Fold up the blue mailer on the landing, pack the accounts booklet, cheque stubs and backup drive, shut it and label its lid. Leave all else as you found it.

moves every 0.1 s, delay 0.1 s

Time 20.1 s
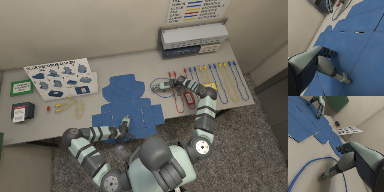C569 R532799376466594500406466494081t513489603i518589604m503590605r489590602e588717332 L471804310501600502484502401081t513511603i518412605m503410606r489410602e410712276

hold
hold
hold
hold
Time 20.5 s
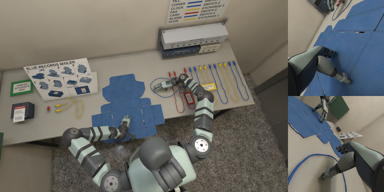C569 R535800378463593497408463486081t513489603i518589604m503590605r489590602e588724331 L471804310501600502484502401081t513511603i518412605m503410606r489410602e410712275

L500500499
L499501499
R499498498
hold
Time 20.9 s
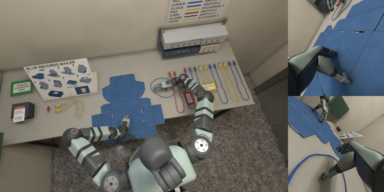C569 R534800378463593497408463486081t513489603i518589604m503590605r489590602e588724331 L471804310501600502484502401081t513511603i518412605m503410606r489410602e410712275

R499498498
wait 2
Rt504503501i500502499
Rt528520501i501507497m500507499r500503499
Rt548545491i503520489m500517496r499510496
